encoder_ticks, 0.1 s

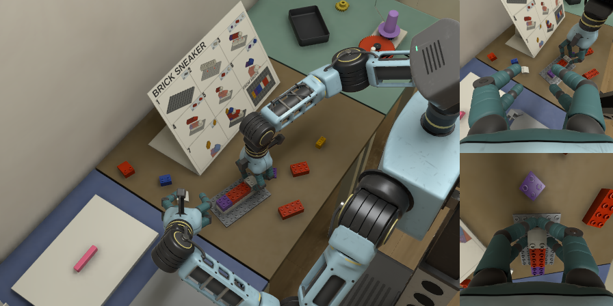R joints 66 -5 -84 72 65 -89 -88, 420 107 51, 0 0 -100, -96 28 0, 0, tips 19 -5 130, 19 8 130, -19 23 131, -19 -21 131. L joints 0 44 26 106 -85 91 -143, 457 338 209, 41 -71 -57, -86 -50 1, 44, tips 19 30 131, 19 -30 131, -19 -31 131, -19 30 131. Torso joints 722. Base. Camera -39 832 1446, 34 -45 -83, -82 -58 -2
2804,1992,1090,2868,2791,1030,1050,0,19,-5,130,19,8,130,-19,23,131,-19,-21,131,2048,2550,2349,3255,1082,3079,421,44,19,30,131,19,-30,131,-19,-31,131,-19,30,131,722,0,0,2048

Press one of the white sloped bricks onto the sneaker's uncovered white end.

2803,1987,1089,2861,2790,1032,1048,1,19,-4,130,19,4,129,-19,19,129,-19,-16,130,2048,2550,2349,3255,1082,3079,421,45,19,30,131,19,-31,131,-19,-30,131,-19,30,131,722,0,0,2048
